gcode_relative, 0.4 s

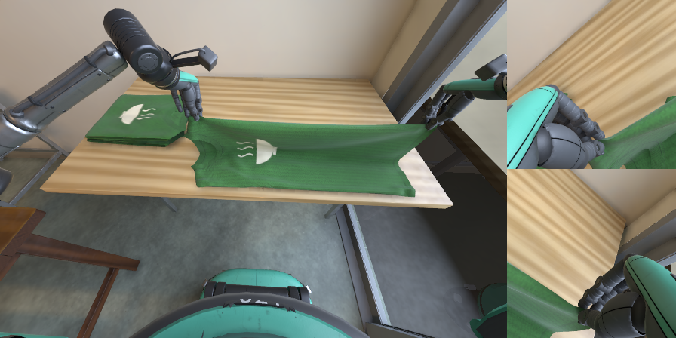R 525 -437 966, -1 -1 -100, 100 0 -1, 0, tips 15 39 125, 22 53 126, 4 53 126, -13 47 122, -28 49 109. L 533 184 967, -3 0 -100, -100 -2 3, 0, tips 15 -39 125, 21 -52 126, 4 -49 126, -12 -47 121, -28 -49 109. Base. Head 3 46. Camera 145 4 1260, 58 4 -81, 5 -100 -1

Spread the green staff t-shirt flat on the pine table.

T1 G91 G1 X-30.6 Y0.1 Z27.7 A-0.1 B-0.3 C-0.1 S0.0
T2 G91 G1 X-30.3 Y-0.7 Z27.0 A0.0 B-0.7 C0.0 S0.0
